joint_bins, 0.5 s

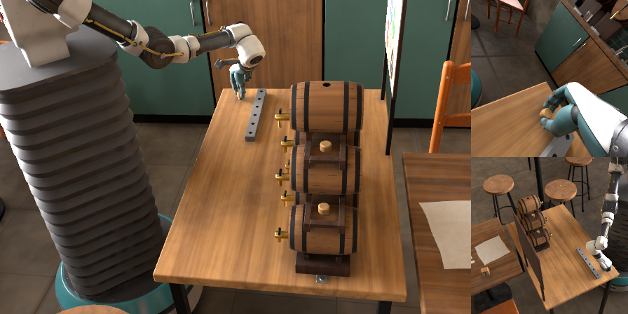R joints 39 -7 45 31 -77 -83, 538 -56 28, 0 0 -100, 15 99 0, 16, tips 15 30 124, 24 61 125, 6 60 125, -10 41 57, -22 41 52. Torso joints 428. Base. Camera -152 -1434 918, 34 72 -60, 87 -49 -10

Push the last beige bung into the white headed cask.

120 128 158 125 108 139 3 128 128 128 128 128 128 128 128 128 128 128 128 128 129 127 128 128 128 128
